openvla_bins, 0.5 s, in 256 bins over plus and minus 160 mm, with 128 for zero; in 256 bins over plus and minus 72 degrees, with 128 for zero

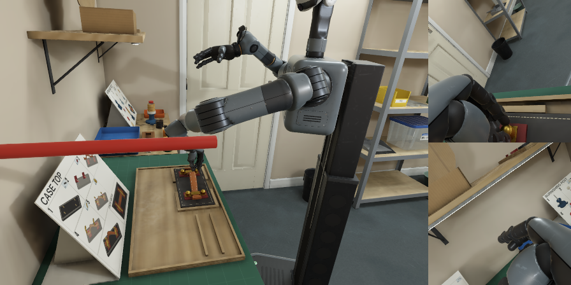R -28 -352 1132, -52 64 -56, -82 -21 53, 96, tips 17 -13 122, 29 106 123, 6 107 125, -18 107 121. L -84 112 1199, -4 92 38, -64 27 -72, 6, tips 15 -35 123, 25 -59 126, 6 -55 123, -13 -41 62. Base. Camera 1440, 5 -92 -38

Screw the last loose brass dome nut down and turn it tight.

128 128 128 128 128 128 255 128 128 128 128 128 128 128 128 128 128 128 128 128 125 128 128 128 128 0 129 130 129 129 126 128 128 128 128 128 128 128 128 128 128
